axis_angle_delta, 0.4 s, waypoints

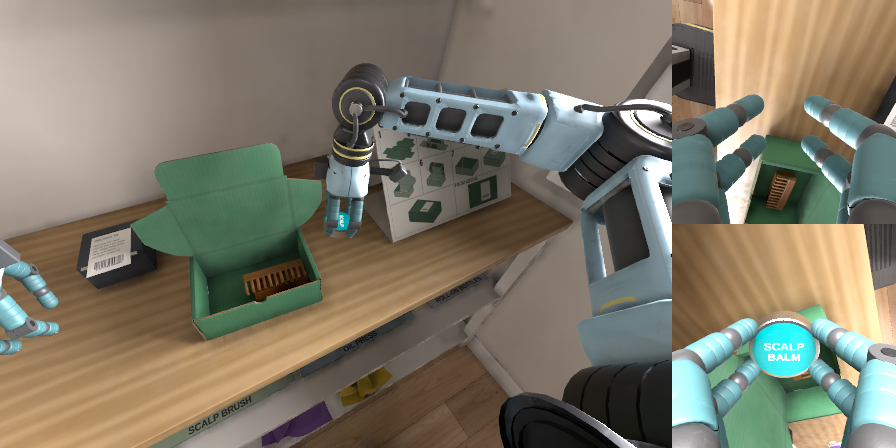R 472 -169 176, 4 12 -99, -94 34 0, 38, tips 19 -27 131, 19 27 131, -19 27 130, -19 -27 131. L 422 272 197, 0 0 -100, 96 26 0, 29, tips 19 23 131, 19 -23 131, -19 -23 131, -19 23 131. Base. Camera 130 -29 533, 66 -26 -71, -36 -93 0

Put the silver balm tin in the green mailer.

right position: 1.9 15.0 -4.6; rotation: -0.29 0.05 0.96 19.4; gripper: 2.3; thumb: 0.0 0.8 -0.2; index: 0.1 -1.3 -0.3; middle: 0.1 -1.3 -0.4; ring: 0.1 1.1 -0.2
left position: 0.0 0.0 -1.2; gripper: 3.0; thumb: 0.0 0.0 0.0; index: 0.0 0.0 0.0; middle: 0.0 0.0 0.0; ring: 0.0 0.0 -0.1
base: 0.0 0.0 0.0
